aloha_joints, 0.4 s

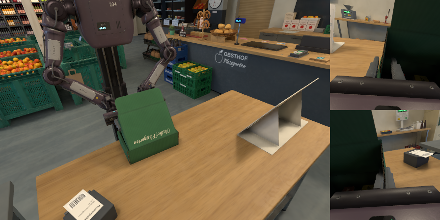R joints 13 24 -88 74 77 -15 -137, 475 -120 925, 99 -3 -10, -4 -100 -3, 2. L joints 19 24 -100 73 84 -23 -134, 464 119 926, 99 4 -11, 4 -100 3, 28. Torso joints 906. Base. Camera 1169 -241 1427, -75 39 -53, 49 87 -5
[0.337, 0.416, -1.743, 1.277, 1.462, -0.406, -2.344, 0.26, 0.232, 0.419, -1.532, 1.291, 1.341, -0.265, -2.392, 0.02, 0.906, 0.000, 0.000, 0.000]

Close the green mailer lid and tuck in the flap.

[0.166, 0.619, -1.624, 1.500, 1.328, -0.110, -2.394, 0.25, 0.232, 0.419, -1.530, 1.291, 1.337, -0.268, -2.385, 0.00, 0.905, 0.000, 0.000, 0.000]
